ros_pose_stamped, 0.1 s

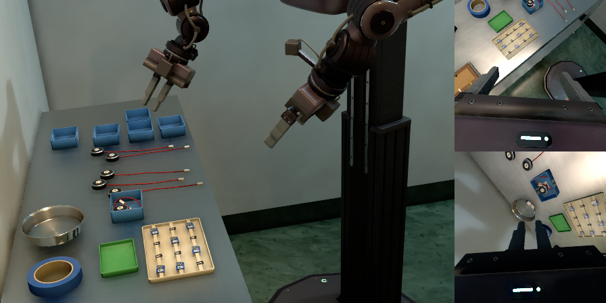R 501 -112 276, 55 -14 -82, -53 70 -48, 18. L 394 299 315, 26 -56 -79, -91 -42 1, 110. Base. Camera 1037 1222 792, -44 -80 -42, -86 51 -7
right_pose: {position: {x: 0.5009, y: -0.1118, z: 0.2758}, orientation: {x: -0.345, y: 0.889, z: -0.173, w: 0.245}}
right_gripper: {position: 0.0179}
left_pose: {position: {x: 0.3937, y: 0.2992, z: 0.3149}, orientation: {x: 0.797, y: -0.508, z: 0.274, w: 0.179}}
left_gripper: {position: 0.1100}
base: {forward: 0.0000, left: 0.0000, turn_left: 0.000}

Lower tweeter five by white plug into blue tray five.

right_pose: {position: {x: 0.5020, y: -0.1102, z: 0.2758}, orientation: {x: -0.344, y: 0.890, z: -0.173, w: 0.245}}
left_pose: {position: {x: 0.3947, y: 0.3010, z: 0.3143}, orientation: {x: 0.797, y: -0.508, z: 0.275, w: 0.179}}
base: {forward: -0.0058, left: -0.0095, turn_left: 0.005}
